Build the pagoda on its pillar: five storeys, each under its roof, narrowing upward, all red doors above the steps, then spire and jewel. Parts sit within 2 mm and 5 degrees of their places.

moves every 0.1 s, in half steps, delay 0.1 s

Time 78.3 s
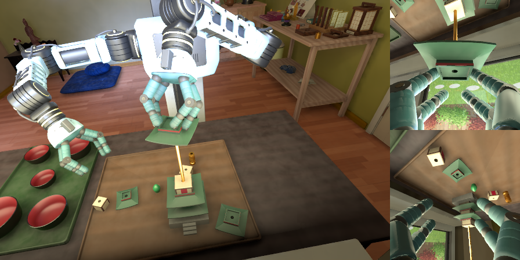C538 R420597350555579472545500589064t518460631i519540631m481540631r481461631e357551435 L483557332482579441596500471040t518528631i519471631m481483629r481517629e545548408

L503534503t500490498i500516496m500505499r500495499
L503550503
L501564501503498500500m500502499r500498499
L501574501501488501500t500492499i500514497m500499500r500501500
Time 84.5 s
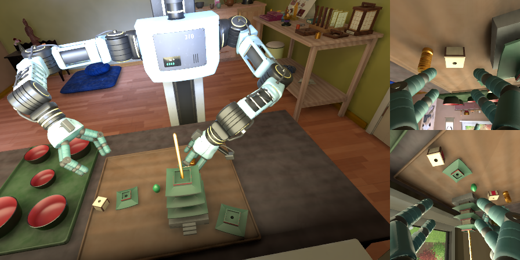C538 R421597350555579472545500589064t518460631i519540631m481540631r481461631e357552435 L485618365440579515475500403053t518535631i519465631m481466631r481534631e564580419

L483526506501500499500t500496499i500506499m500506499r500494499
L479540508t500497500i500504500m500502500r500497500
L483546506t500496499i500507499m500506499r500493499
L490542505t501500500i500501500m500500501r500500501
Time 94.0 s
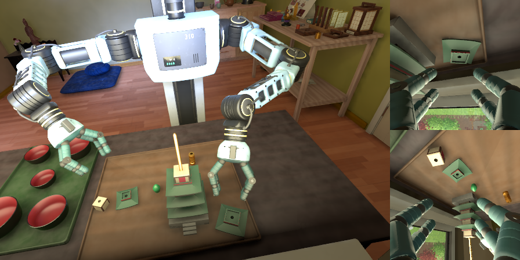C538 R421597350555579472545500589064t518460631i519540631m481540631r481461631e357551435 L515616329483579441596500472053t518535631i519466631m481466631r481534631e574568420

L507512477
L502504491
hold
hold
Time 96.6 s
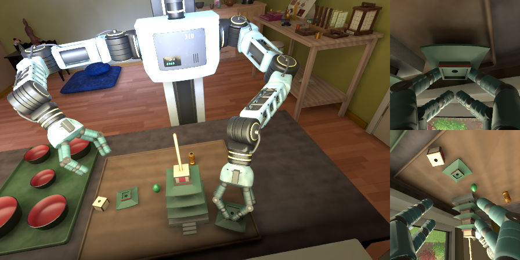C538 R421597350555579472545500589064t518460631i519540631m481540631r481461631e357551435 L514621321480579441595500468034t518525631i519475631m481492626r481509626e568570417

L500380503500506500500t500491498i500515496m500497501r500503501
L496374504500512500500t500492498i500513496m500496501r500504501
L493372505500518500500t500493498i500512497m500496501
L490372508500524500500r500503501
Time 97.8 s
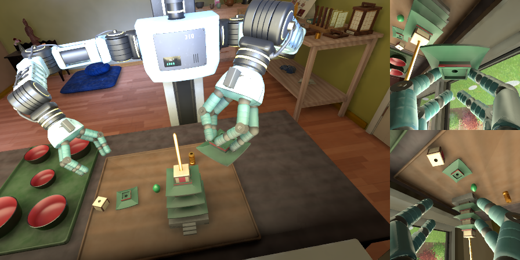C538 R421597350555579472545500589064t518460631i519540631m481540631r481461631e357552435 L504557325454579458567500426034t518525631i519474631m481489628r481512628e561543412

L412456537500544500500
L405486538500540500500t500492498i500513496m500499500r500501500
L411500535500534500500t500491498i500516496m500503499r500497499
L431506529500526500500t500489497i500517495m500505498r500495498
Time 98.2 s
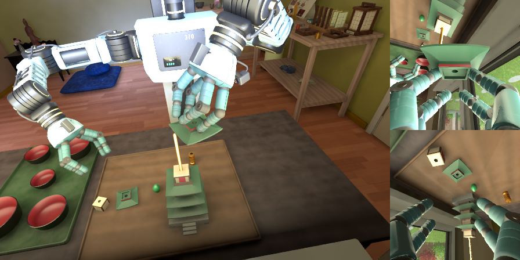C538 R420597350555579472545500589064t518460631i519540631m481540631r481461631e357552435 L488552331446579471547500412034t518525631i519474631m481487628r481513628e551539410

L450506522499518501500
L472502515499510501500
Lt500490497m500500501r500500501
Lt500491498i500515496m500498501r500502501
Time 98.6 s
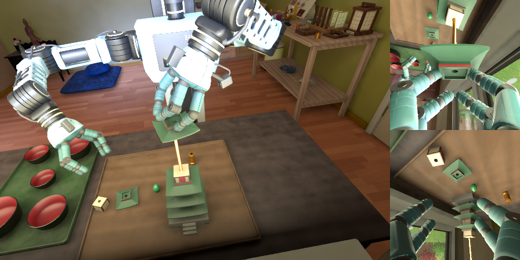C538 R421597350555579472545500589064t518460631i519540631m481540631r481461631e357552435 L481553333443579475540500408034t518524631i519474631m481491627r481510627e547540409

hold
Lt500492498i500514496m500498500
L501500501m500498501r500502501
L499506501i500513497
L499514501501500499500i500514496m500499500r500501500
L499520501
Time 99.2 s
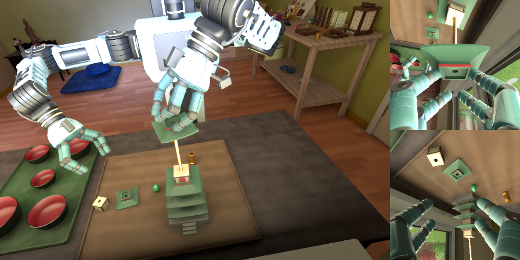C538 R421597350555579472545500589064t518460631i519540631m481540631r481461631e357552435 L481554333443579475540500408034t518525631i519474631m481488628r481512628e547540409

L500524503
L500526503
L502530504t500491498i500516496m500502500r500498500
L503542503t500490498i500517495m500503499r500498499
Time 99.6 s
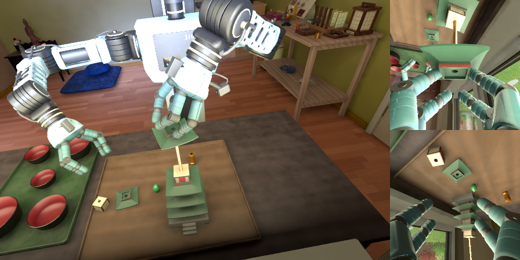C538 R421597350555579472545500589064t518460631i519540631m481540631r481461631e357552435 L481559333444579476540500408034t518525631i519474631m481488628r481512628e548543408

L503552503500502500500r500498499
L503562503500508500500m500501500e508532500
L502564504500518500500t500491498i500515496m500499501r500501501e500530500
L502560504500526500500t500492498i500514496m500497501r500502501e487526499
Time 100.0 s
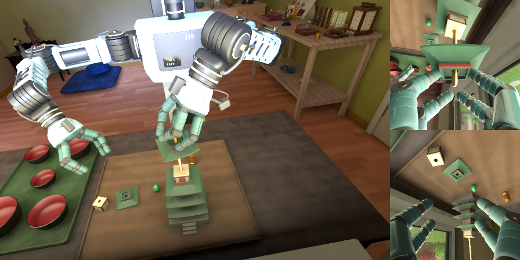C538 R421597350555579472545500589064t518460631i519540631m481540631r481461631e357552435 L481569333443579478536500407034t518525631i519474631m481490627r481511627e550548408

L502552504500530500500t500493498i500513496r500503501e476520497
L500544506500532500500i500512497m500497501r500503501e469514496
L500542506500532500500e463506496
L503542506500526500500t500492498i500514496m500499500r500501500
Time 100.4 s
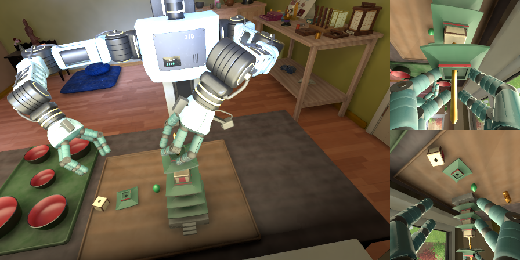C538 R420597350555579472545500589064t518460631i519540631m481540631r481461631e357551435 L480578334440579489518500402034t518525631i519474631m481487628r481513628e546551408

L502540504500520500500t500491498i500515496m500502499r500498499
L502534504500512500500i500516496m500503499r500497499
L502526504t500490498i500516495m500503499r500497499
L502520504499502499500
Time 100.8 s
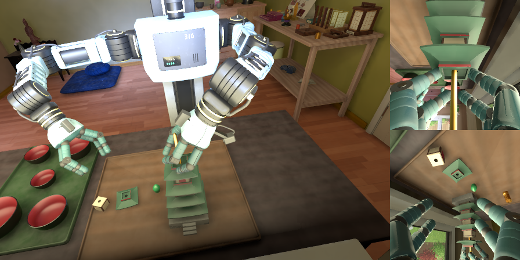C538 R421597350555579472545500589064t518460631i519540631m481540631r481461631e357551435 L480584334439579495508501400034t518525631i519474631m481489628r481512627e542553407

L502516504t500491498
Li500514496m500499500r500501500
L503504503t500492498m500498501r500502501
Lt500493498i500512497m500497501r500503501
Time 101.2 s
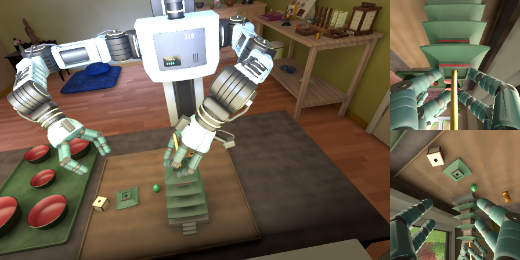C538 R421597350555579472545500589064t518460631i519540631m481540631r481461631e357551435 L480587334439579495508500400034t518525631i519474631m481489628r481512628e542554407

Lr500503501
hold
Rt500505500i500495500m500495500r500505500 Lt500495499i500510498r500501500
R503500500500506500500 Lt500498500i500503499m500501500r500499500
R503500497500512500500t500505500i500495500m500495500r500505500 L502498504t500501500i500499500m500499500r500500499
R503502494500524500500t500505500i500495500m500495500r500505500 Lt500503500i500497500m500497500r500502500
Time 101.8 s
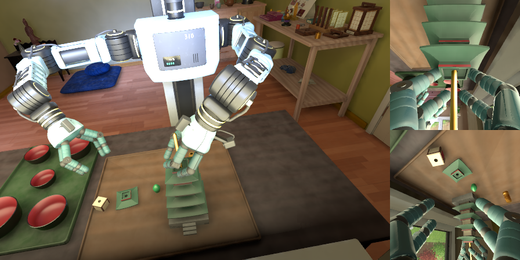C538 R421597350555579471547500588056t518464631i519537631m481536631r481464631e357551435 L480587334439579495508500400036t518525631i519473631m481487628r481514628e542554407

R502504491500532500500t500505500i500495500m500495500r500505500 L504496504t500505500i500495500m500495500r500505500
R504506490500540500500t500502500i500497500m500497500r500503500 L512486505t500511500i500490500m500484502r500516503
R504506490500544500500t500506499i500491499m500491499r500509499 L524474506t500506500i500494500m500483503r500516503
R505504488500546500500t500503500i500496500m500497500r500503500 L553468508i500497500m500486502r500514502
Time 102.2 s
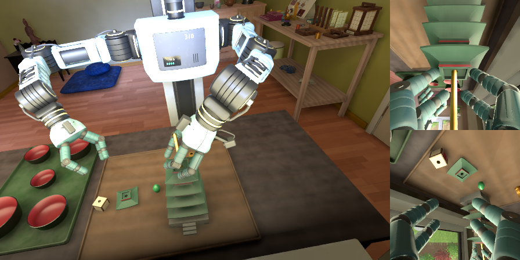C538 R421598348548579461563500578048t518468631i519532631m481532631r481469631e357551436 L481585334439579495508500400050t518533631i519467631m481478629r481522629e544554408

R504504487500548500500t501500500i500499500m500500501r500500501 L583470510m500492501r500508501
R504506487500548500500t500498500i500502500m500503500 L608480518501498501500i500501500m500496500
R504506487499548501500m500502500r500498500 L621490524501492501500r500503500
R504506487499548501500r500499500 L624504540501484501500m500498500e624526543
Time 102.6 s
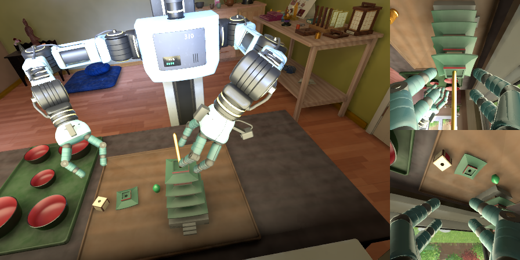C538 R421600345535579450582500557044t519470631i519530631m481530631r481470631e357552435 L495581336439579495509500400052t518534631i519466631m481468631r481532631e557555410

R502506489499548499500 L621514551500476500500r500501500
R502506489499550499500 L616526566500468500500
R502506491500548500500 L611532574501464501500
R501508490500548500500 L606536580501460501500
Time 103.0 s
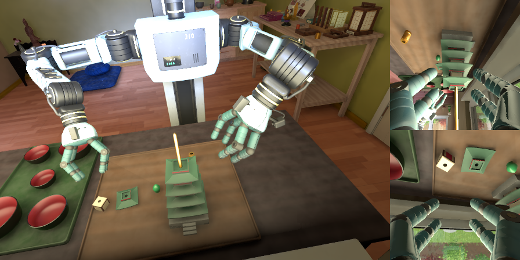C538 R420601342519579441595500531045t518469631i519530631m481530631r481470631e359552431 L516584344441579485524499403052t518534631i519466631m481466631r481534631e581561423

R502508491500548500500 L601540582501458501500
R501510493500550500500e523498454 L599540582501456501500
R501508493500550500500e526496454 L597540581501456501500
R500510494499548501500 L593538576501458501500
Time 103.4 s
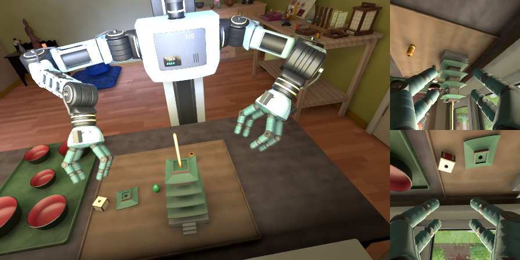C538 R420603341501579439600500502045t518469631i519530631m481530631r481470631e363552424 L534590357446579470549500413052t518534631i519466631m481466631r481534631e598564444

R500510494499548501500 L581534569501464501500
R500512497500548500500 L565526554501472501500
R499512499500548500500 L544518538503480500500
R499514499500548500500 L525510523
